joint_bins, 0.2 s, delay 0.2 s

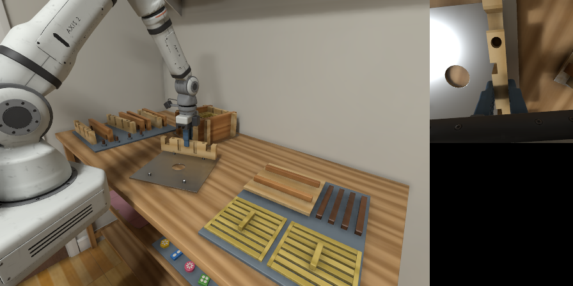R joints 16 37 112 0 31 71, 533 -138 72, 0 0 -100, 100 4 0, 19. Torso joints 546. Base. Camera -182 -508 413, 87 31 -39, 35 -94 2

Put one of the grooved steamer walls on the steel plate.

128 129 128 128 127 128 1 128 128 128 128
